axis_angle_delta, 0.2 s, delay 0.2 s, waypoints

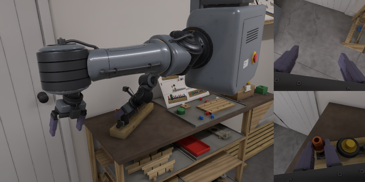R 530 40 131, 74 21 -64, 26 -96 0, 26. L 407 433 269, 31 16 -94, -15 -97 -21, 94. Base. Camera -290 824 692, 61 -71 -36, -77 -64 -5

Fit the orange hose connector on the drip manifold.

right position: -0.7 -0.3 -3.1; gripper: 1.6
left position: -0.1 -0.1 0.1
base: 0.0 0.0 0.0
